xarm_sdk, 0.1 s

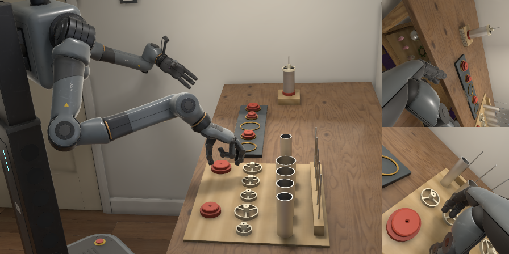R 339 -539 74, -1 -1 -100, 79 -62 0, 62, tips 17 7 124, 27 86 125, 6 86 124, -13 40 67. L 632 95 137, -33 -94 3, -68 26 68, 96, tips 17 13 122, 29 -106 123, 6 -107 125, -18 -107 121. Base. Camera -513 -1656 821, 50 76 -41, 81 -58 -8
right.set_servo_cartesian([338.6, -539.3, 73.8, 180.0, 0.6, 52.0])
right.set_gripper_position(553)
right.move_thumb(16.7, 7.1, 123.5)
right.move_index(27.1, 85.7, 124.7)
right.move_middle(5.6, 86.4, 124.2)
right.move_ring(-13.1, 40.3, 66.7)
left.set_servo_cartesian([632.2, 95.2, 136.8, 87.5, -46.8, -17.7])
left.set_gripper_position(850)
left.move_thumb(16.9, 12.6, 122.0)
left.move_index(29.1, -106.0, 123.5)
left.move_middle(5.6, -106.9, 124.6)
left.move_ring(-18.0, -107.0, 121.0)
base.move(0.0, 0.0, 0.0)

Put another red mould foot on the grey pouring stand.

right.set_servo_cartesian([297.2, -572.5, 71.6, 180.3, 0.3, 50.0])
right.set_gripper_position(558)
right.move_thumb(16.8, 7.2, 123.6)
right.move_index(26.9, 85.9, 124.7)
right.move_middle(5.6, 86.5, 124.2)
right.move_ring(-13.1, 40.3, 66.8)
left.set_servo_cartesian([632.1, 95.3, 136.8, 87.6, -46.7, -17.8])
